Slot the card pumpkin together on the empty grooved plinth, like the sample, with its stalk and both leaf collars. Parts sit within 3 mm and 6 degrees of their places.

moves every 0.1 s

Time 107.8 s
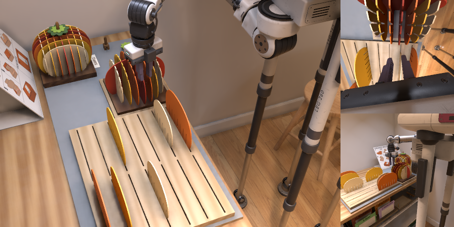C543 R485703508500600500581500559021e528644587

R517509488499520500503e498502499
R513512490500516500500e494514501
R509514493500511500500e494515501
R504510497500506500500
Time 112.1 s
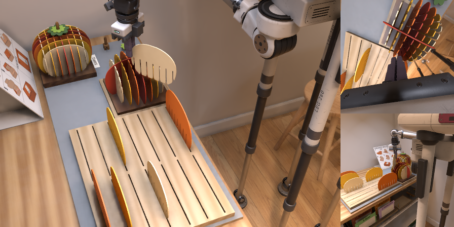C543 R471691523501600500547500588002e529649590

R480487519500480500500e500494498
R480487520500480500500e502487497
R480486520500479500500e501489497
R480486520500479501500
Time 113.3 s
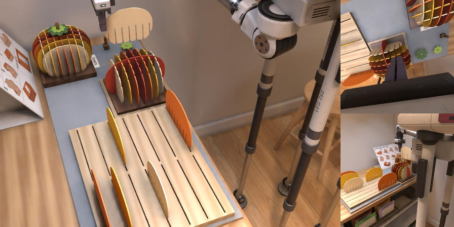C543 R447683545500600499466501594002e524650586

R494526506500494500500
R498517501
R500507500
hold
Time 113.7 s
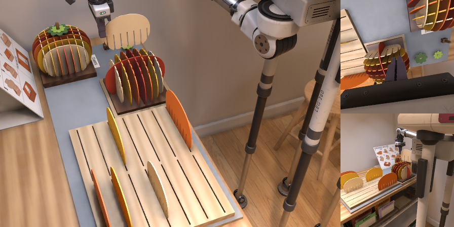C543 R446689546500600500463500593002e524654587

hold
hold
R500506500501499500500
R500512500
R500519500
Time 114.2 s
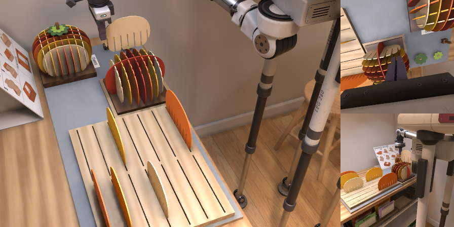C543 R446692546500600501462499593002e524654587

R500524501
R500531500
R500537500
R500541499
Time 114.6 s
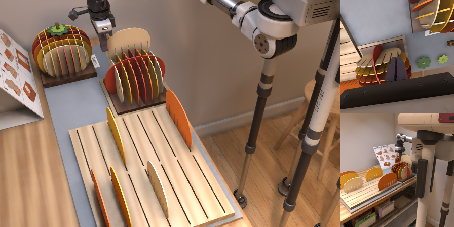C543 R446705546500600500462500593002e524660589

R500541500
R500539500
R500537500
R500528499
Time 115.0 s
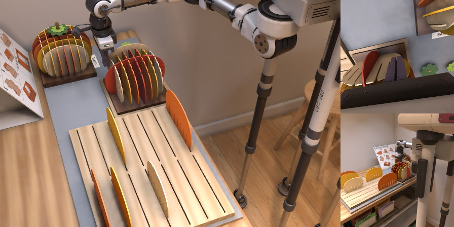C543 R446721546500600500462500593002e524668590

R501519500
R501509500
hold
R500501500
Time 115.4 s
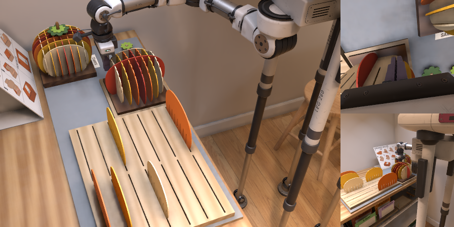C543 R446724546500600500462500593002e525671590

hold
hold
R500501500500500500511
hold
hold
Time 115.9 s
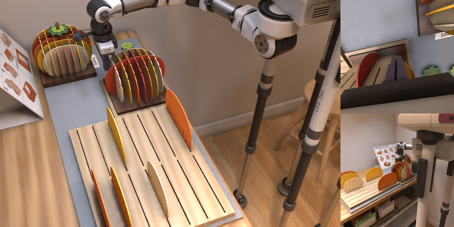C543 R446724546500600500462500593006e525671590

hold
hold
hold
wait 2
R500487500
